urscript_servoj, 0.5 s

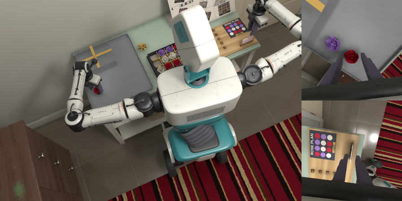R joints 109 79 -106 101 -86 92 -77, 413 -447 127, 0 0 -100, -99 -15 0, 22. L joints 92 91 -100 105 88 -82 -22, 357 500 51, 0 0 -100, -59 -81 0, 56. Torso joints 280. Base. Camera -426 208 1461, 40 0 -92, -24 -96 -11
servoj([1.8966, 1.3760, -1.8458, 1.7650, -1.4977, 1.5995, -1.3410]) # right
rq_move(211) # right
servoj([1.6009, 1.5901, -1.7448, 1.8258, 1.5354, -1.4318, -0.3890]) # left
rq_move(144) # left
set_torso([0.280])
set_base([0.000, 0.000, 0.0000])

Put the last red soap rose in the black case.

servoj([1.6180, 1.5943, -1.7166, 1.8327, 1.5456, -1.4759, -0.3875]) # left
rq_move(184) # left
set_base([0.000, 0.000, -0.0001])
